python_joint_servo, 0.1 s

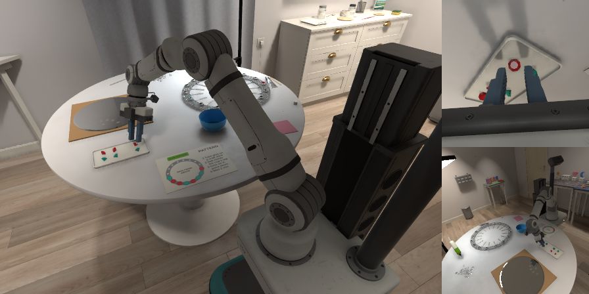R joints 68 39 79 24 72 62, 360 -526 36, 31 25 -92, -64 77 -1, 24. Torso joints 270. Base. Camera 376 273 557, -33 -72 -62, -90 43 -2
arm.servo_j([1.195, 0.678, 1.374, 0.417, 1.248, 1.088])
arm.gripper.move(0.024)
torso.move(0.270)
base.move(0.000, 0.000, 0.000)

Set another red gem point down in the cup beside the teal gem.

arm.servo_j([1.194, 0.680, 1.373, 0.416, 1.248, 1.084])
